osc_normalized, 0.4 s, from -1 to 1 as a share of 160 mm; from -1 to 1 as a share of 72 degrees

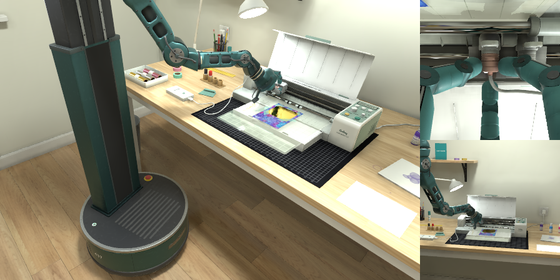R 486 465 99, 23 84 -49, -77 47 44, 20, tips 0 -18 153, 16 9 152, -16 9 153. Base. Camera 834 -736 626, -41 72 -56, 86 51 3

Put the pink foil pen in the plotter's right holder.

[-0.008, -0.041, 0.005, 0.000, 0.000, 0.000, 0.68, 0.000, -0.007, -0.002, 0.013, 0.013, -0.001, 0.000, 0.000, 0.000, 0.000, 0.000, 0.000]
